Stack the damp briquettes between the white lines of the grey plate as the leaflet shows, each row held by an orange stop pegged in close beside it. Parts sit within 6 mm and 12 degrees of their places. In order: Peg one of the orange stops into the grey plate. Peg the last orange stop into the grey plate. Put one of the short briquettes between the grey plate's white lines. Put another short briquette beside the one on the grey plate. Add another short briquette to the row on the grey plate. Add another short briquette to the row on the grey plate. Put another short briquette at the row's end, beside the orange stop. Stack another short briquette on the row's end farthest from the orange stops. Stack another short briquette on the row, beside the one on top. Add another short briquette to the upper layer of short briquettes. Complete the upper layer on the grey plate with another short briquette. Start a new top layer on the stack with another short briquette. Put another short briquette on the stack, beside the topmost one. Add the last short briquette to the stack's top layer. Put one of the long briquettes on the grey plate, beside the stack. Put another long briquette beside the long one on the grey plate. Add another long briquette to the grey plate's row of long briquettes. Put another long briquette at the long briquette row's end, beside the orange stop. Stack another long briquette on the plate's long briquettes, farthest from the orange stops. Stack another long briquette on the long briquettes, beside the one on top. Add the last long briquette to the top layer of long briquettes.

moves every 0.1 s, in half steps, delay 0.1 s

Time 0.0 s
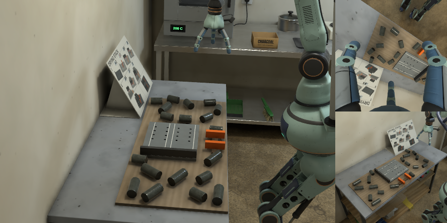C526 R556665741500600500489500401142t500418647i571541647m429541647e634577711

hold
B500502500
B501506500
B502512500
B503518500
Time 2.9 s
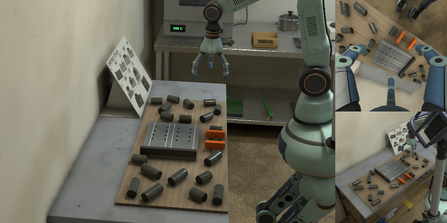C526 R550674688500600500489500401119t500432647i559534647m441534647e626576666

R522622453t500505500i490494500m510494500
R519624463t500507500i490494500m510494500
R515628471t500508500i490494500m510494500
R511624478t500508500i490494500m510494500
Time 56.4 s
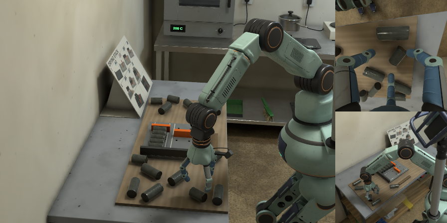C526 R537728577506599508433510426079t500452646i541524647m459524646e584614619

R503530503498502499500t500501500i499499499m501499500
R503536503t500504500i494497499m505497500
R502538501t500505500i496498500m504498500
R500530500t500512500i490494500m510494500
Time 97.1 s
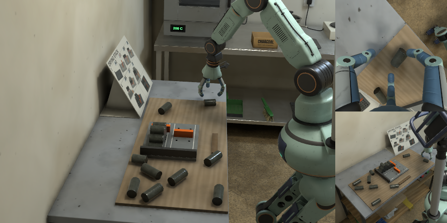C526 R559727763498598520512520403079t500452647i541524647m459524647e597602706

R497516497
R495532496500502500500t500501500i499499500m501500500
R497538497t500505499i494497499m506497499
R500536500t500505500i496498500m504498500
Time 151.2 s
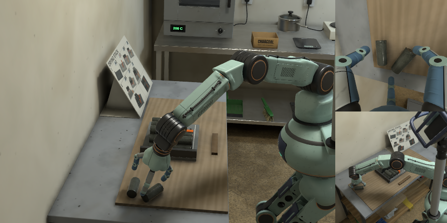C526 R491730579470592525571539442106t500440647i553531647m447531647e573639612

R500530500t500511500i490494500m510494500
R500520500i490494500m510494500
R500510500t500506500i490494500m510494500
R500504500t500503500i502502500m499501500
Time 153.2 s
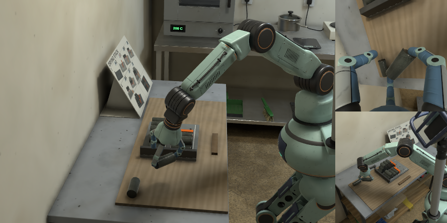C526 R502716597477594526559535427080t500457646i546524646m455523646e579616624

R554480614492540493500
R549484614492540493500
R543488618492540493500
R541494621491542495500
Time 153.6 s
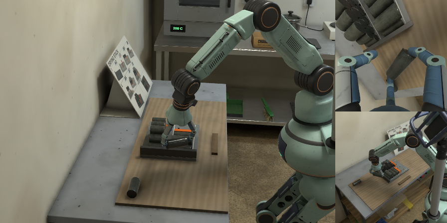C526 R515711624489596525534527410080t500457646i546524646m455523646e585602638

R535500621490544496500
R529506624490544496500
R522514618490542496500
R512522593491534498500
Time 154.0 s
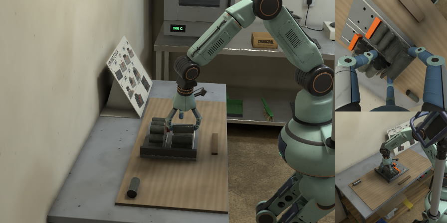C526 R523711650498598518504518402080t500457646i546524646m455523646e589595652

R506528563496524499500
R504518532498514499500
R502506510
hold
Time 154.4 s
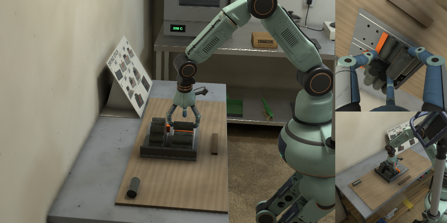C526 R524716662502599515489515402080t500457646i546524646m455523646e587596659

hold
hold
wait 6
R500520497
R498538496
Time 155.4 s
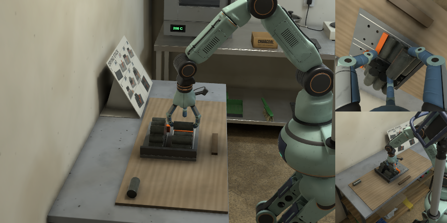C526 R524716662502599515489515402080t500457646i546524646m455523646e587596659

R498544496500498500500
R500540497
R500530497
R500516497
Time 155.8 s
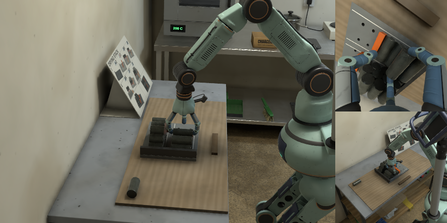C526 R524725661502599515490515402080t500457646i546524646m455523646e582600658

R500508497t500495501i495500500m504501500
Rt500487502i502504501m497505501
Rt500483501i507507501m493507501
R500502500t500487500i507506500m492507500
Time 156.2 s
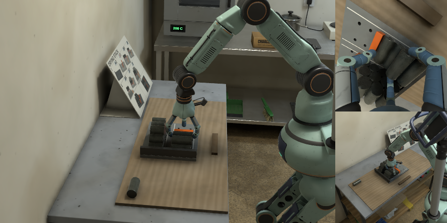C526 R524727660502599515490515402086t500452647i546525647m454524647e581601658

hold
Rm498502499
R500496500
R500478500
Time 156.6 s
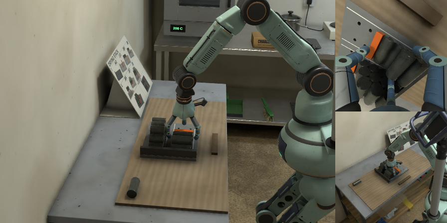C526 R524727660502599515490515402106t500439647i553531647m447531647e581602658

R501458496500498500500
R499456470503480500500m499500500
R497466439507458501500
R488480407510440501500
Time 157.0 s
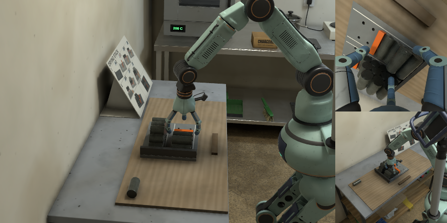C526 R524720658501599516495516401107t500439647i553531647m447531646e585598657

R476490388511428502500
R458498384510426504500
R447502384509428505500
R439504391508434507500
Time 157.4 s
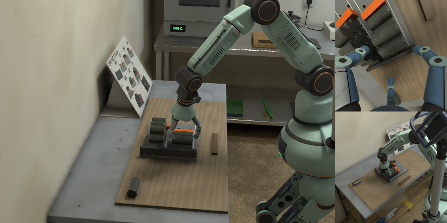C526 R518717636490597522543524413107t500439647i553531647m446531646e585599646

R431506394506438508500
R424508402506444508500
R417510403503446508500
R413512408503450508500
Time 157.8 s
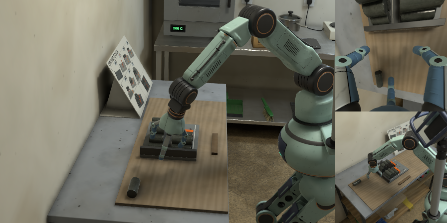C526 R503718613476595519576531443107t500439647i553531647m446531646e580608635

R410514411502452510500
R411516417501456508500
R413520421499458507500
R426526438499468507500
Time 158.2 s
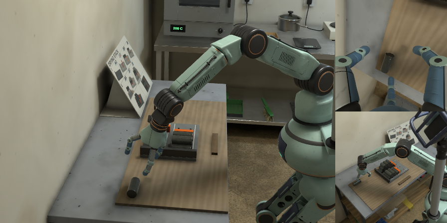C526 R487720596467594512589535470107t500439647i553531647m446531646e573624626

R448528460499478507500
R470520479498488506500
hold
hold
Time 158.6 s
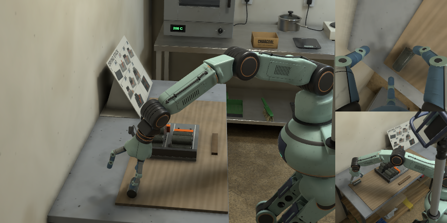C526 R473726583462592505592538490107t500439647i553531647m446531646e568640621

hold
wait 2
R499500502
hold
hold
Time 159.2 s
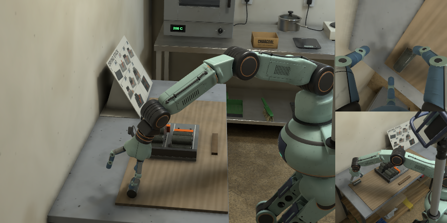C526 R472726583461592504591539490107t500439647i553531647m446531646e568639621

hold
R504518498
R505534497t500501500i499499500m502499500
R505540497t500505500i494497501m507497501
R501536498i496498500m505498500
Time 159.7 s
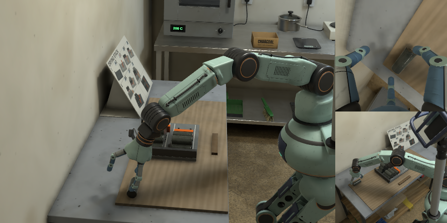C526 R473730583461592504591539490107t500439647i553531647m447531646e567641621

R500528500t500510500i490494500m511494500
R500520500t500509500i491494500m510494500
R500510500t500507500i501500500m504497500
Rt500505500i502503500m499502500
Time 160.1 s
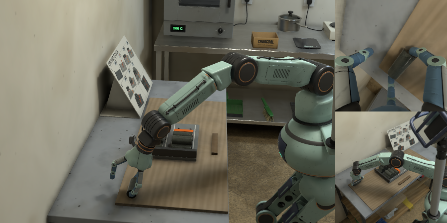C526 R473735583461592504591539490090t500447647i547526647m454526647e567644620

hold
Rt500500499i498500500m502500500
Rt500503500i493496500m508496500
Rt500504499i491495499m509495499
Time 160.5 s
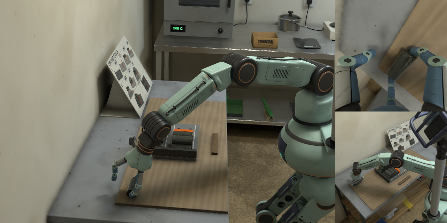C526 R473736583461592504591539490087t500453647i548528647m454526647e567645620

hold
Ri492497500
R500500500
Rm508498500
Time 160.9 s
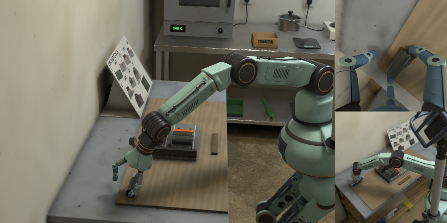C526 R473736583461592504591539490081t500457646i547524646m456523646e567645620

hold
R500488500
R500468500
R508446507500504497500
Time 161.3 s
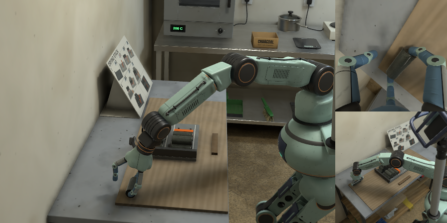C526 R473736583461592504591539490081t500457646i547524647m456522647e567644620

R518432521500512497500
R536430544500522497500
R554440569500534494500
R567452585499542492500
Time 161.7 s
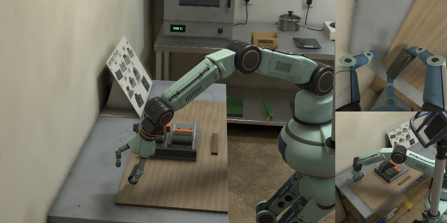C526 R477723588462592507591538482080t500457646i547524647m456522647e570631623

R570464590497546492500
R570470596497548492500
R569476600498550490500
R568482602497552492500
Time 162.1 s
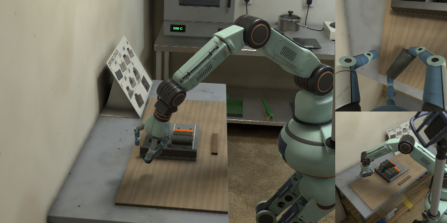C526 R492714607471594516581533452080t500457646i547524647m456522647e577613633

R564486604497552492500
R561488607494554492500
R560492608494556492500
R556496613492558493500
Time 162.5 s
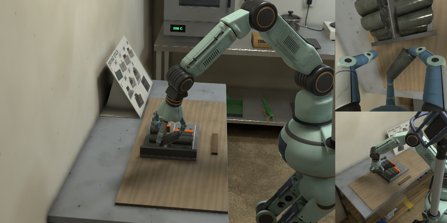C526 R506711630482596521559527424080t500457646i547524647m456522647e584602643

R553500613492560493500
R549506614491562495500
R543512612491562495500
R534518601491554498500
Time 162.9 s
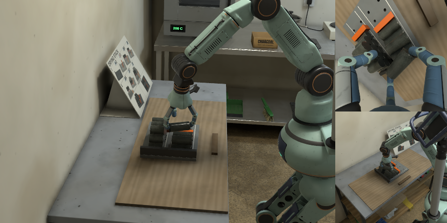C526 R519711654495598519521520404080t500457646i547524647m456522647e588595655

R523524576496540499500
R514522547498526499500
R505512518
R500504503500502500500
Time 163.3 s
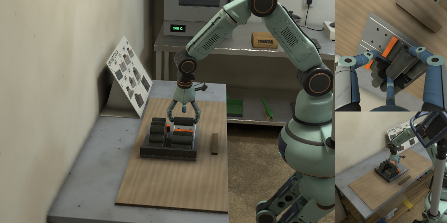C526 R524715670501599515490515402080t500457646i547524647m456522647e588595662

hold
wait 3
R501498498
hold
hold
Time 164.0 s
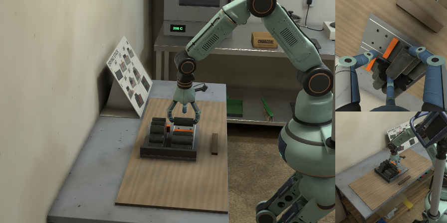C526 R524716671502599515489515402080t500457646i547524647m456522647e587595663

hold
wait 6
R500520497
R500540494500498500500
R500546494
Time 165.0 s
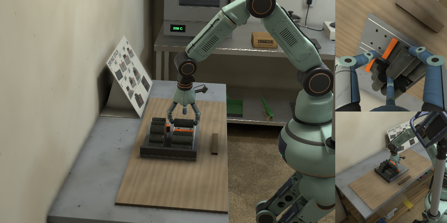C526 R525719670502599515489515402080t500457646i547524647m456522647e586596662

R500538497
R500528497
R501516496
R500508497t500495501i496500500m504501500
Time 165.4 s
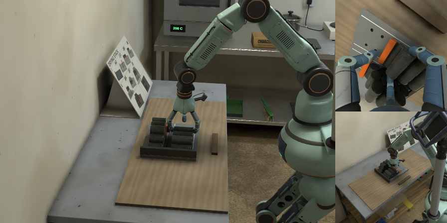C526 R524726669502599515490515402080t500457646i547524647m456522647e582600662

Rt500488501i502504500m496505500
R500502500t500483501i505506500m491508500
Rt500487500i506506500m491508500
hold
